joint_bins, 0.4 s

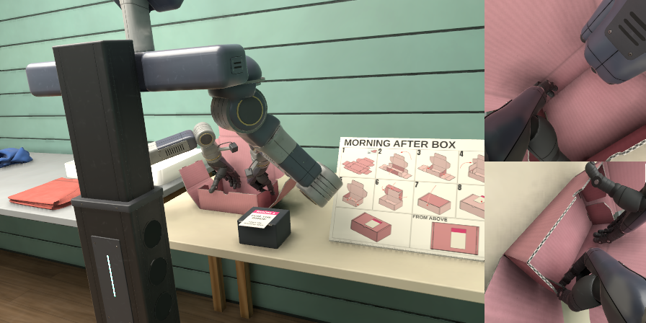R joints 35 43 -79 95 30 -70 -39, 509 -81 48, 43 -38 -82, 23 92 -30, 0, tips 13 37 124, 17 50 125, 6 45 63, -10 42 56, -22 41 51. L joints 31 45 -76 95 26 -86 45, 479 78 50, -20 3 -98, -98 9 20, 96, tips 13 37 105, 21 -130 107, 6 -125 112, -12 -130 105, -31 -125 84. Torso joints 568. Base. Camera -767 -640 532, 86 44 -25, 43 -90 -8

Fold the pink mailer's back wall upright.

128 128 128 128 128 128 128 1 128 128 128 128 128 128 128 128 128 128 128 128 128 128 128 140 113 111 153 68 120 176 255 129 128 128 128 128 128 127 125 125 128 128 128 128 128 128 128 128 128 128
